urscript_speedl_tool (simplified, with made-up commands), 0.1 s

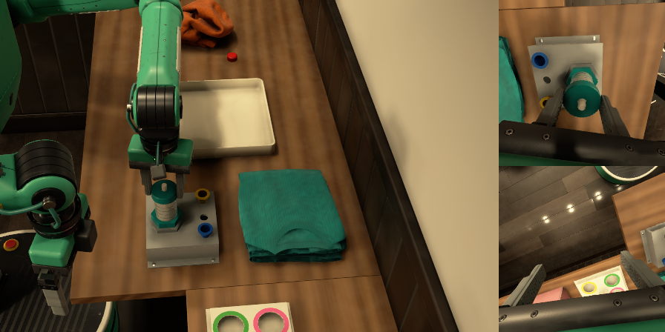R -236 810 559, 0 100 0, 11 0 99, 110. L -134 938 843, 0 100 0, -99 0 11, 51. Base. Camera 1077, 2 72 70, 100 -3 0

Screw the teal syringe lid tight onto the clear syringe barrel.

right: speedl(in_tool([0.000, 0.000, 0.000, 0.00, 0.00, 0.00]), a=5)
right: rq_move(0)
left: speedl(in_tool([0.000, 0.000, 0.000, 0.02, 0.00, 2.02]), a=5)
left: rq_move(150)
set_base([0.000, 0.000, 0.00])
